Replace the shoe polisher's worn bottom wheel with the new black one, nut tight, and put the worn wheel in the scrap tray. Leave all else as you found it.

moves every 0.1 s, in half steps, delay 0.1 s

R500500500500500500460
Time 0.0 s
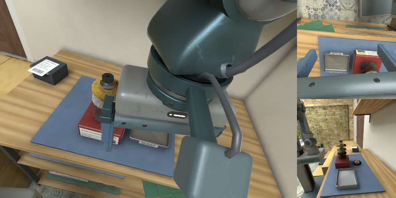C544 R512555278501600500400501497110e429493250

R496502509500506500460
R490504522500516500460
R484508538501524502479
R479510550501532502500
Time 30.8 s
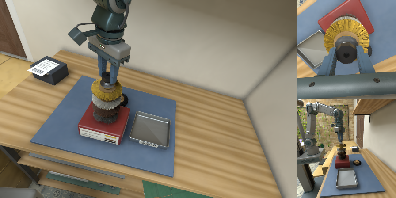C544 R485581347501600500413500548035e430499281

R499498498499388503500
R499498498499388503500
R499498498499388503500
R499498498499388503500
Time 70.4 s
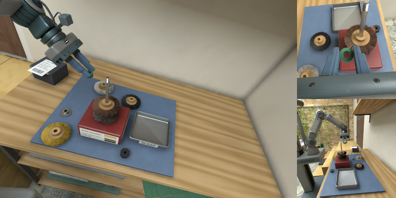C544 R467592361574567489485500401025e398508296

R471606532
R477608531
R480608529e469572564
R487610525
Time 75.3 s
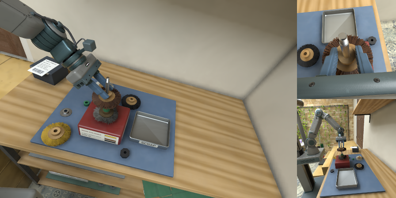C544 R486594347573567490485500401031e405504292

R500396500
R501400502
R493418504499502498500
R476444510499506498500
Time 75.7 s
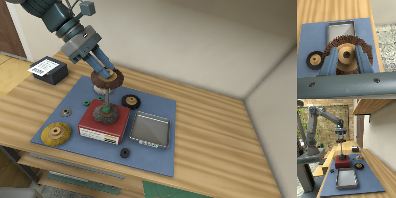C544 R486572346573567489485500401031e412498278

R453476522499512498500
R430504534500516500500e456522546
R417528544500518500500
R416544547499516498500
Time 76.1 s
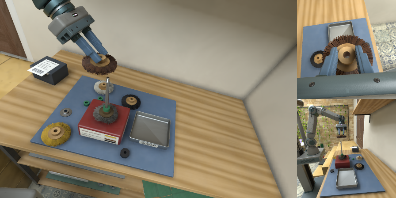C544 R477566351572567484478500402031e408499281

R425556546500516500500
R434566546500514500500
R440572547500512500500
R447578547500512500500
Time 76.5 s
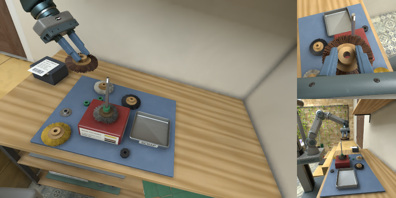C544 R461577361570567475467500406031e397508296

R454582547501510502500
R461586548501510502500
R470590547500508500500
R476592545500508500500e480576567
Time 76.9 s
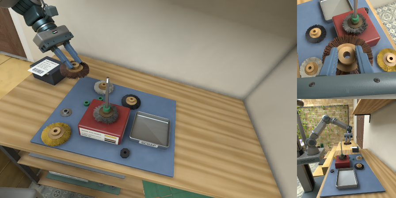C544 R450594371568567470459500409031e391521311

R482594544500508500500
R490596544501506502500
R498598542501506502500
R503598538500506500500
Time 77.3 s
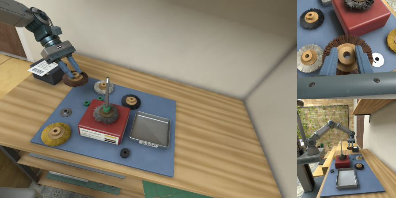C544 R446617382566567465454499411031e389542327

R507594534502506499500
R512586528502504499500
R511568517501504502500
R504548507
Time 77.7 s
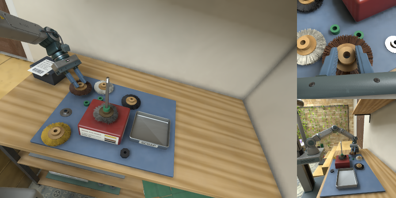C544 R448634388565566463450500413031e392554335

R501526502
R498510501
hold
hold
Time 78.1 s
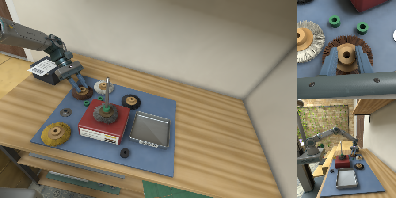C544 R449641389564567462449500414031e393559337

R500504500500498500519
hold
R500500500
hold
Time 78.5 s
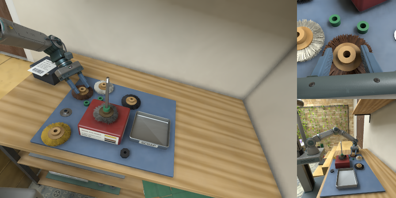C544 R448642389564567463450500414050e393559337

R500492500
R500480500
R500460488500498500494e485470483
R500440469500494500500e477440467
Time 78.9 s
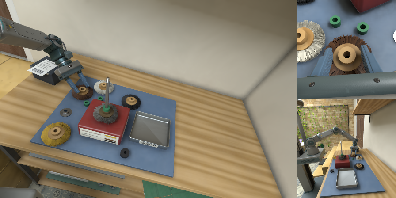C544 R448640389564567463450500413050e393558336

R504432446500490500500
R511434427500488500500
R520442415500488500500
R526450409500486500500
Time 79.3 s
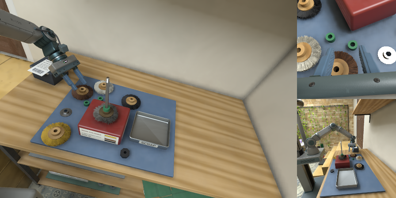C544 R449627379567567467456500410044e388542327

R537456411500486500500
R549460416498484501500
R564466425498484501500e513440445
R577472434500484500500
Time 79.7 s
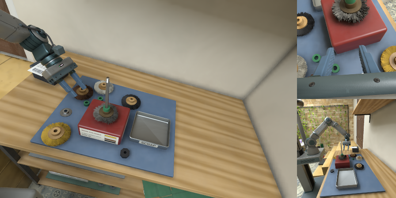C544 R459616358570567476467500406044e388521309

R586480449499482498500
R596488462499482498500
R593496475500484500500
R574504487500484500500
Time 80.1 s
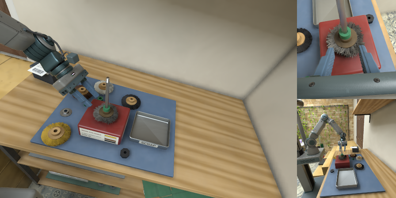C544 R475613349572567483478500402044e393515305

R548512494500488500500
R521520496
R504518500
R498510501
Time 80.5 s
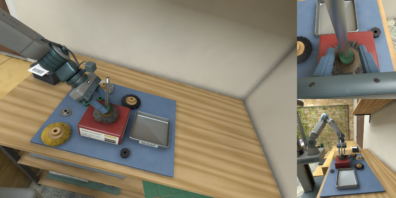C544 R486615346573567489486499401044e397516308

hold
hold
R500500500500500500460
R500500500500500500460
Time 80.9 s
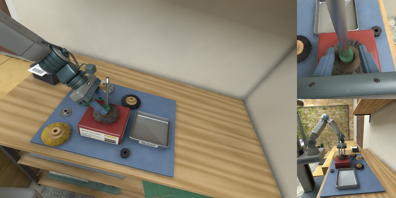C544 R486616347574567489486500401044e397517309

R500500500500500500460
R500498500500502500490
R500494500500502500490
R500476500500500500490
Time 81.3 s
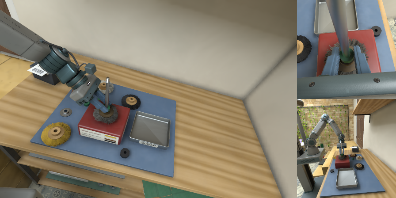C544 R486616347573567489485499401025e397517309

R500450500
R502428499
R501414502e517458440
R500410500e518460437
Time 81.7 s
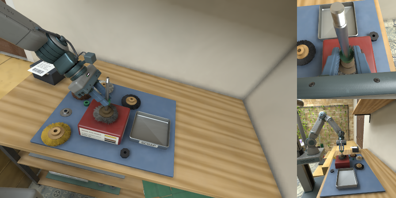C544 R486605347573567489486500401025e399511302

R500410500e522462437
R502408499e524464440
R501410502
R500414500
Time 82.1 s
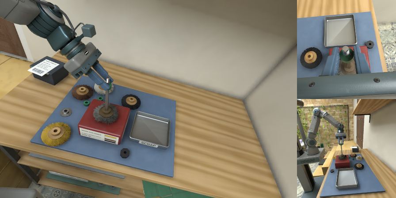C544 R486585346573567489486500401025e404503288

R498422501
R488442503
R469472507
R445514510
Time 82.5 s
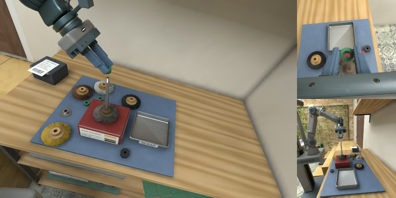C544 R484571347573567489485500401025e409498279

R429548514
R429574514
R433586513e445526541
R442596513
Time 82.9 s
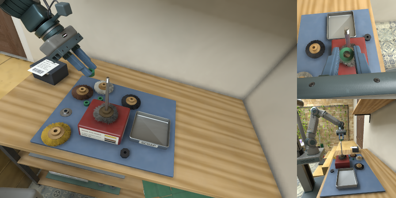C544 R470582350574567489485499401025e403500282

R449600513
R460604511
R467606511
R471608511
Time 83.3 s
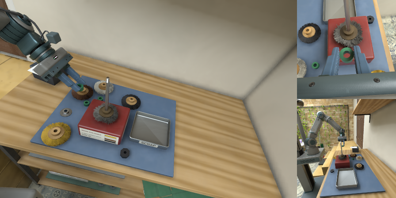C544 R460603353574567489485499401025e391508294

R479608511
R486610508e458570561
R492610505
R496606505
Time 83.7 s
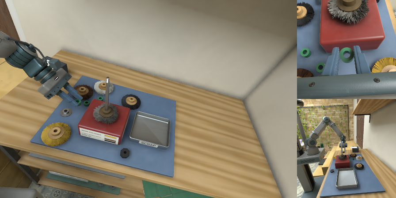C544 R456627355574567489485499401025e383522307

R500594504
R501570502
R500542500
R499518498
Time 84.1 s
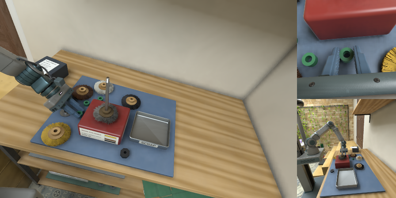C544 R456645356573567489486499401025e378536318

R500504500
hold
hold
R500502500500500500519
hold
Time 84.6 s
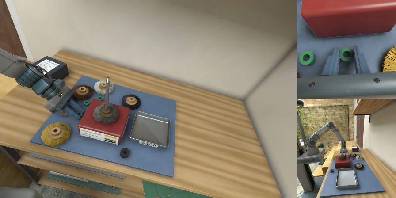C544 R456646355574567489486499401025e378538319

hold
hold
R500490500
R500478500
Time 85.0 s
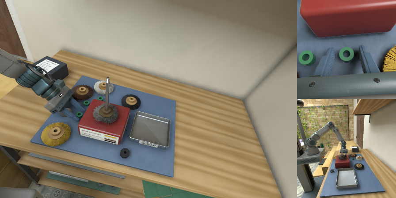C544 R456646355574567489486499401044e378538319

R501454497500500500506
R501426490
R511410484
R533406482e528432450
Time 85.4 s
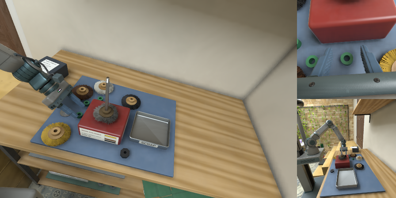C544 R456637355573567489486500401050e380530314

R556414484500500500500
R573422488
R586442487
R595466483
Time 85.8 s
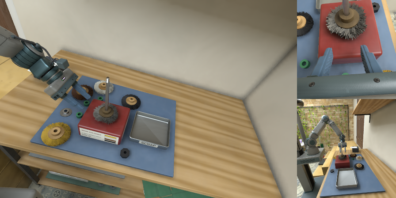C544 R466618351573567489486500401050e388517305

R588492483
R569514486
R540528489
R516528495
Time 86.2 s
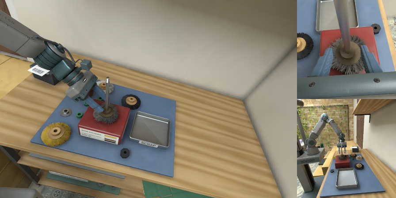C544 R484615347573567489486499401050e396516307

R503520498
R500510500
hold
hold
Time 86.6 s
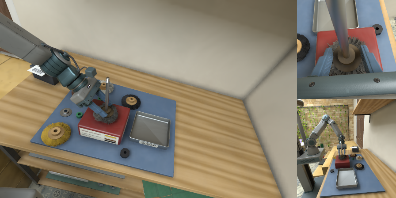C544 R486619347574567489486499401050e396519311

hold
R500500500501500502460
R500500500500500500460
R500500500500500500464
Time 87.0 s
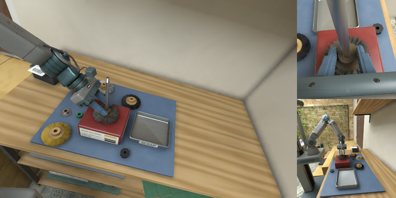C544 R486619347573567489486500401031e396519311

R500500500
R502484499
R502454499
R500426500e511458449
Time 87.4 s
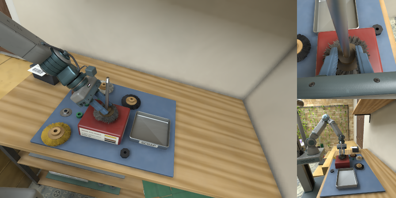C544 R486617347573567489486500401031e396518310

R500408500
R498398501
R500396500
R502396499
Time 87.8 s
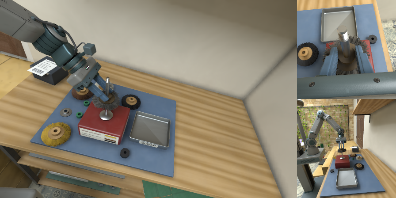C544 R486597347573567489486500401031e400508297

R503396501
R501396502
R501398502
R510414501499506498500
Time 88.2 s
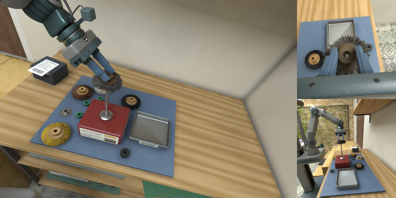C544 R486575347573567489486500401031e407500282

R531440500499516498500e500504514
R556476503500526500500e488522560
R583510505500532500500
R596538504499532498500
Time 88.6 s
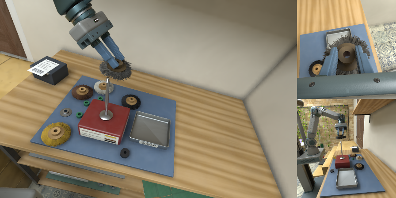C544 R494565346571567479472500404031e409500284

R596556504501530497500
R589566503502526499500
R582576503502522499500
R576584505500520500500
